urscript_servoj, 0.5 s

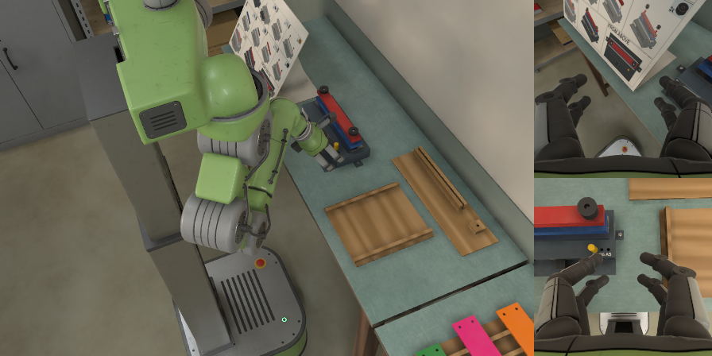R joints -50 -54 70 93 123 105 -76, 371 -9 952, 54 0 -84, 0 -100 0, 51, tips 19 -35 147, 18 32 147, -18 30 147, -18 -30 147. L joints -44 -60 13 141 88 117 -40, 253 306 956, 51 60 -62, 77 -64 0, 101, tips 18 59 146, 18 -58 147, -18 -58 146, -18 59 147. Torso joints 765. Base. Camera -43 -822 1999, 16 60 -78, 93 -36 -8
servoj([-0.8743, -0.9465, 1.2156, 1.6284, 2.1411, 1.8304, -1.3338]) # right
rq_move(152) # right
set_thumb([0.019, -0.035, 0.147]) # right
set_index([0.018, 0.032, 0.147]) # right
set_middle([-0.018, 0.030, 0.147]) # right
set_ring([-0.018, -0.030, 0.147]) # right
servoj([-0.7641, -1.0440, 0.2255, 2.4579, 1.5412, 2.0500, -0.7023]) # left
rq_move(51) # left
set_thumb([0.018, 0.059, 0.146]) # left
set_index([0.018, -0.058, 0.147]) # left
set_middle([-0.018, -0.058, 0.146]) # left
set_ring([-0.018, 0.059, 0.147]) # left
set_torso([0.765])
set_base([0.000, 0.000, 0.0000])

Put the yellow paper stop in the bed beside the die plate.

servoj([-0.8548, -1.0232, 0.9713, 2.0150, 2.0886, 1.8102, -1.3633]) # right
rq_move(133) # right
set_thumb([0.019, -0.039, 0.147]) # right
set_index([0.018, 0.037, 0.147]) # right
set_middle([-0.018, 0.038, 0.146]) # right
set_ring([-0.018, -0.037, 0.147]) # right
servoj([-0.7660, -1.1006, 0.3151, 2.4206, 1.5412, 2.0494, -0.6974]) # left
rq_move(50) # left
set_thumb([0.018, 0.058, 0.146]) # left
set_index([0.018, -0.058, 0.146]) # left
set_torso([0.761])
set_base([0.000, 0.000, -0.0002])
